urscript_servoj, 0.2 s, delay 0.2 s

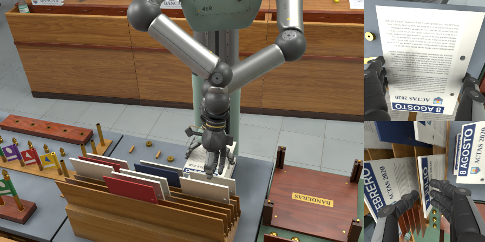R joints 100 8 -126 79 -59 -2 4, 646 -93 231, 28 -12 -95, -89 35 -31, 21, tips 0 -21 145, 23 19 146, 0 19 146, -23 19 147. L joints 74 -4 -104 71 -71 -9 53, 463 -84 117, -4 -3 -100, 37 93 -4, 126, tips 0 82 140, 23 -80 143, 0 -80 143, -23 -80 143. Torso joints 889. Base. Camera 1560 -166 1165, -78 -1 -62, 4 100 -6
servoj([1.7494, 0.1425, -2.2065, 1.3831, -1.0225, -0.0316, 0.0684]) # right
rq_move(212) # right
set_thumb([0.000, -0.021, 0.145]) # right
set_index([0.023, 0.019, 0.146]) # right
set_middle([0.000, 0.019, 0.146]) # right
set_ring([-0.023, 0.019, 0.147]) # right
servoj([1.2833, -0.0624, -1.8218, 1.2402, -1.2367, -0.1569, 0.9237]) # left
rq_move(0) # left
set_thumb([0.000, 0.082, 0.140]) # left
set_index([0.023, -0.080, 0.143]) # left
set_middle([0.000, -0.080, 0.143]) # left
set_ring([-0.023, -0.080, 0.143]) # left
set_torso([0.889])
set_base([0.000, 0.000, 0.0000])

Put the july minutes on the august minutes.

servoj([1.7039, 0.1547, -2.1554, 1.3556, -1.0555, -0.0706, 0.0321]) # right
rq_move(211) # right
set_thumb([0.000, -0.020, 0.145]) # right
set_index([0.023, 0.019, 0.147]) # right
servoj([1.2915, -0.0770, -1.8561, 1.2106, -1.2125, -0.1097, 0.9073]) # left
set_thumb([0.000, 0.065, 0.147]) # left
set_index([0.023, -0.071, 0.147]) # left
set_middle([0.000, -0.073, 0.146]) # left
set_ring([-0.023, -0.070, 0.147]) # left
set_torso([0.888])
set_base([0.000, 0.000, -0.0002])
